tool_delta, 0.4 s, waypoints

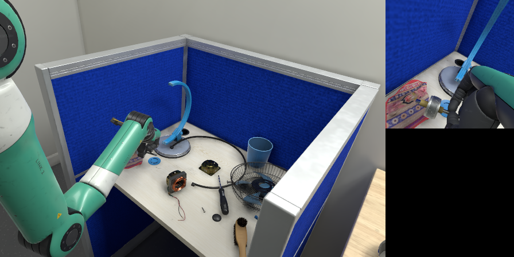R -154 662 847, -19 98 9, 44 1 90, 0, tips 23 48 132, 28 67 134, 8 50 101. Camera 751, 3 53 85, 100 -6 0

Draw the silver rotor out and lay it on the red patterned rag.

R552521551502502486500t504519489i504482488m500500500
